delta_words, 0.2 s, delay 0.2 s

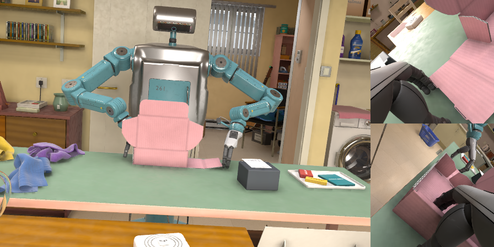R -164 442 1578, -2 100 -5, 100 2 2, 89, tips 15 -6 125, 21 99 125, 4 98 126. L 206 444 1583, -10 99 6, 17 -5 98, 60, tips 15 -9 124, 20 -83 125, 4 -84 124. Base. Camera 460, 1 18 98, 100 -8 0

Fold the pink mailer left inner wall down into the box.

R left 2 down 10 tipaway 1 tipleft 2 open 4t500500500i500500500m498508500 L left 5 up 7 tipnear 5 cw 1 tipleft 4 open 1t500500500i501498500m500499500 B500500500
